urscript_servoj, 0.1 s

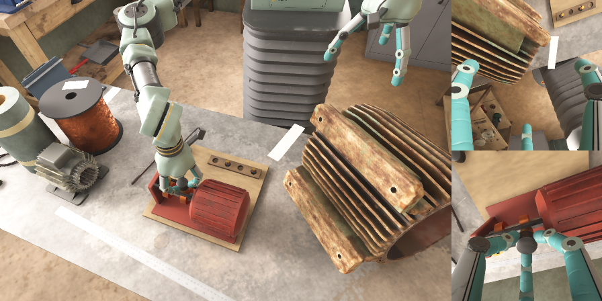R joints 83 30 -93 61 -122 97 152, 624 -254 158, 0 0 -100, 87 49 0, 25, tips 0 -20 146, 17 9 146, -19 10 146. L joints 114 36 -88 112 -107 120 -53, 417 147 418, 0 0 -100, 0 -100 0, 142, tips 0 82 147, 71 -41 147, -71 -41 147. Torso joints 340. Camera 964 -51 768, -59 -14 -79, -16 99 -5
servoj([1.4446, 0.5161, -1.6234, 1.0585, -2.1319, 1.7009, 2.6591]) # right
rq_move(211) # right
set_thumb([0.000, -0.020, 0.146]) # right
set_index([0.017, 0.009, 0.146]) # right
set_middle([-0.019, 0.010, 0.146]) # right
servoj([1.9817, 0.6348, -1.5391, 1.9588, -1.8759, 2.0951, -0.9295]) # left
rq_move(0) # left
set_thumb([0.000, 0.082, 0.147]) # left
set_index([0.071, -0.041, 0.147]) # left
set_middle([-0.071, -0.041, 0.147]) # left
set_torso([0.340])

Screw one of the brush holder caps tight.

servoj([1.4414, 0.5143, -1.6138, 1.0523, -2.1411, 1.7051, 2.7278]) # right
rq_move(238) # right
set_thumb([0.000, -0.004, 0.139]) # right
set_index([-0.002, -0.001, 0.135]) # right
set_middle([-0.002, 0.000, 0.136]) # right
